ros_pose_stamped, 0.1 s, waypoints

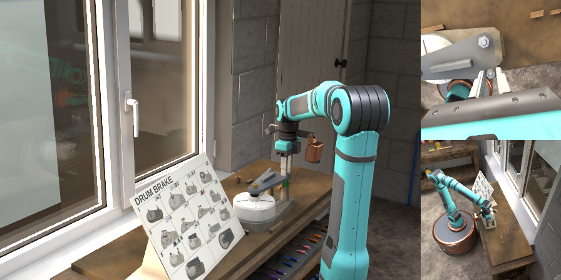R 419 -358 872, -1 0 -100, 5 -100 0, 24. Base. Camera -387 1252 1564, 55 -78 -31, -82 -58 1
pose: {position: {x: 0.4189, y: -0.3576, z: 0.8717}, orientation: {x: -1.000, y: -0.025, z: 0.003, w: 0.002}}
gripper: {position: 0.0240}
base: {forward: 0.0000, left: 0.0000, turn_left: 0.000}

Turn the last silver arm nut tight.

pose: {position: {x: 0.4188, y: -0.3575, z: 0.8715}, orientation: {x: -0.898, y: -0.441, z: 0.004, w: 0.001}}
base: {forward: -0.0001, left: 0.0008, turn_left: 0.000}
